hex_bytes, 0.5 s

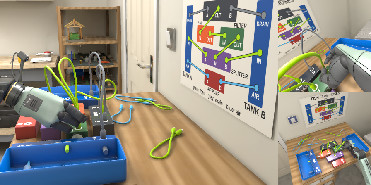R -170 278 795, 53 56 64, 72 11 -69, 7, tips 22 38 129, 24 75 131, 8 52 88, -13 48 79. Base. Camera 371, 0 25 97, 100 0 0

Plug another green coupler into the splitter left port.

7EB80D7B9800800800F1E800800800800800800800800800800800800800800800
